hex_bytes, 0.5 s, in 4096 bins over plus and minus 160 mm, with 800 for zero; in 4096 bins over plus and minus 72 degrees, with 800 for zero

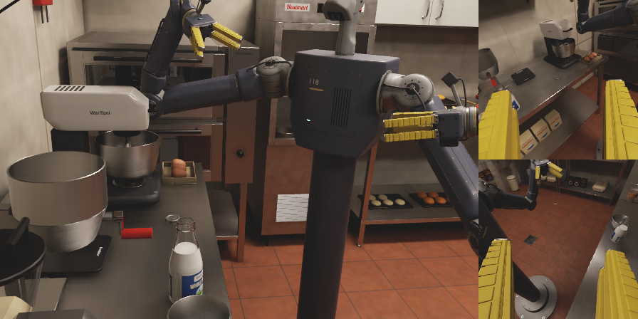R -46 140 1365, 59 46 -67, -79 16 -59, 110. L 343 254 973, -87 22 45, 48 9 87, 110. Camera 620, 1 33 94, 100 -4 0

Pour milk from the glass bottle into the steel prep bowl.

AD583E9DF66275D8D70028007FF802800800800002
